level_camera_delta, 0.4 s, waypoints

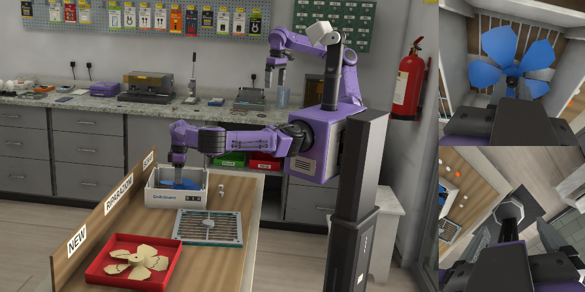R 268 336 2001, 0 100 0, 66 0 75, 94. L -133 698 1691, 0 100 0, 1 0 100, 23. Base. Camera 787, 1 31 95, 100 -5 0

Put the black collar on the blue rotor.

R500500500500500500500 L500507500500500500477 B500500500
